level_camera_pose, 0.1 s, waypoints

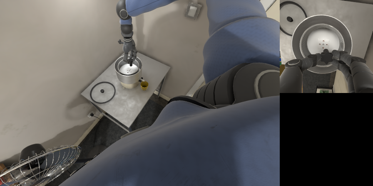R -78 655 672, 1 100 0, 51 -1 86, 29, tips 0 -26 176, 15 26 178, -15 25 177. Base. Camera 934, 0 88 48, 100 0 0
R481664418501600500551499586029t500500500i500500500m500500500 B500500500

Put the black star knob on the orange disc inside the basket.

R475669417500600500540500592015t500521492i500482494m500482494
